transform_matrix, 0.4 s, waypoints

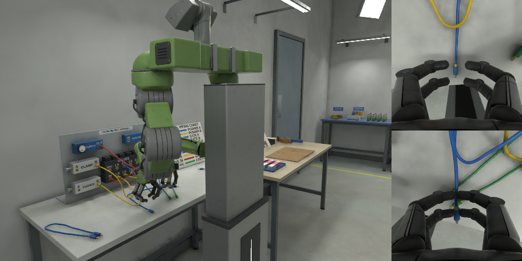R 393 -151 55, 0 0 -100, 40 -92 0, 0, tips 19 -8 131, 18 8 131, -18 12 129, -18 -13 129. L 360 25 54, 0 0 -100, -10 -99 0, 26, tips 18 21 131, 18 -21 131, -18 -21 131, -18 21 131. Base. Camera -601 779 578, 64 -75 -16, -76 -65 -2
right matrix: 0.918 0.395 -0.001 0.393 0.395 -0.918 0.000 -0.151 -0.001 0.000 -1.000 0.055; gripper: 0.000; thumb: 0.019 -0.008 0.131; index: 0.018 0.008 0.131; middle: -0.018 0.012 0.129; ring: -0.018 -0.013 0.129
left matrix: 0.994 -0.105 -0.001 0.360 -0.105 -0.994 -0.003 0.025 -0.001 0.003 -1.000 0.054; gripper: 0.026; thumb: 0.018 0.021 0.131; index: 0.018 -0.021 0.131; middle: -0.018 -0.021 0.131; ring: -0.018 0.021 0.131
base: 0.000 0.000 0.000

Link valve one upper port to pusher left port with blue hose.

right matrix: 0.919 0.395 -0.001 0.393 0.395 -0.919 0.000 -0.152 -0.001 0.000 -1.000 0.054; gripper: 0.001; thumb: 0.019 0.014 0.113; index: 0.018 -0.024 0.103; middle: -0.018 -0.015 0.108; ring: -0.018 0.015 0.108
left matrix: 0.994 -0.110 0.001 0.360 -0.110 -0.994 -0.001 0.026 0.001 0.001 -1.000 0.028; gripper: 0.021; thumb: 0.018 0.019 0.131; index: 0.018 -0.019 0.131; middle: -0.018 -0.019 0.131; ring: -0.018 0.019 0.131
